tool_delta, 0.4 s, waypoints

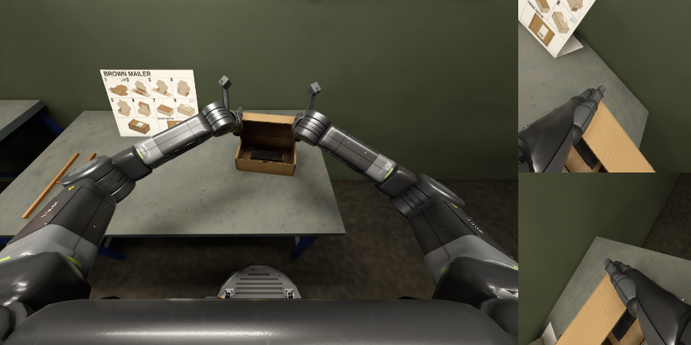R 79 410 532, -69 40 61, 71 51 47, 30, tips 56 103 75, 27 144 97, 5 153 101, -18 145 98, -40 123 86. L -7 411 544, 83 41 39, 56 -51 -65, 30, tips 56 -104 74, 27 -143 97, 5 -154 102, -17 -145 97, -40 -122 85. Base. Head 0 52. Camera 617, 0 80 59, 100 0 0

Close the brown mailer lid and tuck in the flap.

R457489496502522474499t499501500i500499501m500501500r500501498l500498502 L457511498497522526499t500500500i500500500r500500500l501502502 B500500500 E499500
